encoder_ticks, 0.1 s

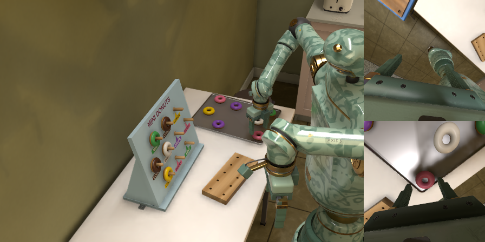R joints -5 95 -34 129 76 -61 123, 258 -410 53, 0 -1 -100, -85 -52 0, 66. L joints 11 133 6 113 164 -98 51, 359 386 434, 0 0 -100, 0 -100 0, 110. Torso joints 326. Base. Camera 567 1165 1279, 1 -80 -60, -100 1 -4
1992,3125,1662,3512,2918,1352,3449,66,2174,3564,2114,3332,3911,928,2624,110,326,0,0,2048

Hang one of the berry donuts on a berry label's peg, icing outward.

1986,3096,1658,3492,2900,1347,3443,66,2174,3564,2114,3332,3911,928,2624,110,326,0,0,2048
